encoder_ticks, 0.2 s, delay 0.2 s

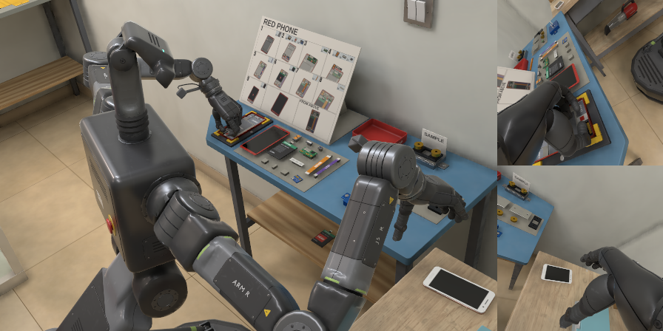R joints 51 77 -9 112 78 -94 24, 429 -425 248, 0 0 -100, 100 0 0, 96, tips 15 -12 123, 21 106 124, 4 106 125, -13 107 122, -28 104 102. L joints 70 87 -79 100 122 -59 -73, 381 404 8, 0 1 -100, -32 95 1, 10, tips 17 -29 106, 18 -64 108, 7 -44 73, -10 -41 62, -22 -40 56. Torso joints 225. Base. Camera -128 -988 993, 30 74 -60, 88 -45 -12
2632,2929,1943,3322,2939,979,2315,96,15,-12,123,21,106,124,4,106,125,-13,107,122,-28,104,102,2842,3043,1147,3183,3435,1372,1214,10,17,-29,106,18,-64,108,7,-44,73,-10,-41,62,-22,-40,56,225,0,0,2048

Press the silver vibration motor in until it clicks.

2632,2929,1943,3322,2938,979,2315,96,15,-12,123,21,106,124,4,106,125,-13,107,122,-28,104,102,2849,3041,1163,3204,3457,1376,1232,38,14,-11,115,15,-84,116,6,-44,73,-11,-41,64,-21,-40,59,225,0,0,2048
